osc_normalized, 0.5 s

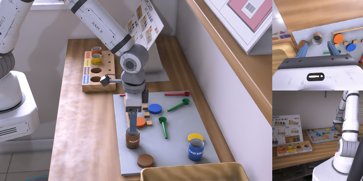R 428 -354 937, -1 1 -100, 41 91 1, 69. Camera 65 -1147 1626, 35 76 -55, 91 -42 1

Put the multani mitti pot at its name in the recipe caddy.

[-0.003, -0.018, -0.089, 0.000, 0.000, 0.000, -0.25]
